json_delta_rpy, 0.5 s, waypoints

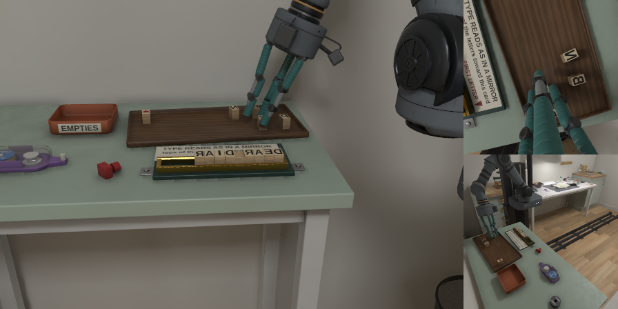R 363 -406 36, 37 -1 -93, 44 -88 19, 29. Camera 516 408 342, -11 -89 -43, -99 11 2

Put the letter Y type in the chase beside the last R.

{"arm": {"position": {"x": 16.1, "y": 16.7, "z": 34.3}, "rotation": {"roll": 0.3, "pitch": 0.0, "yaw": 0.8}, "grip": 0.20}}
